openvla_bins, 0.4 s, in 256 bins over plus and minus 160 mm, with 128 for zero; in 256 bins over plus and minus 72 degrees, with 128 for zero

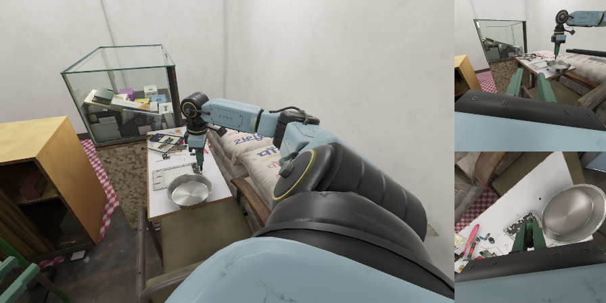R -97 32 712, -1 82 57, -4 57 -82, 12. L -363 205 342, 18 -56 81, 95 31 0, 30. Camera 1236, 0 -82 -57

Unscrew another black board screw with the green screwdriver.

128 129 129 128 85 98 1 128 128 128 128 128 128 71
